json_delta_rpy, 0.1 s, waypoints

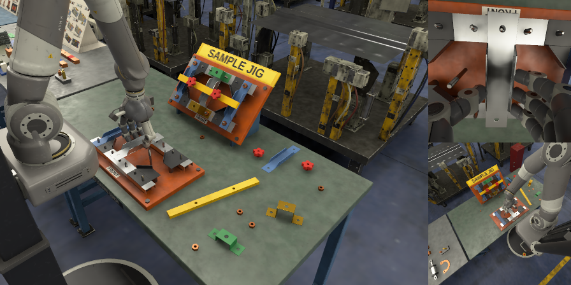R 376 56 99, 0 4 -100, 1 100 4, 36, tips 0 -31 175, 30 28 178, 0 28 178, -30 28 178. Base. Camera -128 -809 812, 57 56 -60, 71 -71 1

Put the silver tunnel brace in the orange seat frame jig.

{"arm": {"position": {"x": 0.9, "y": -0.6, "z": -16.0}, "rotation": {"roll": 0.5, "pitch": 0.1, "yaw": 0.3}, "grip": 0.15, "thumb": {"thumb_x": 0.0, "thumb_y": 22.9, "thumb_z": -8.2}, "index": {"index_x": 0.0, "index_y": -12.6, "index_z": -3.3}, "middle": {"middle_x": 0.0, "middle_y": -12.6, "middle_z": -3.4}, "ring": {"ring_x": 0.0, "ring_y": -13.7, "ring_z": -3.6}}, "base": {"forward": 0.1, "left": 0.0, "turn_left": 0.0}}
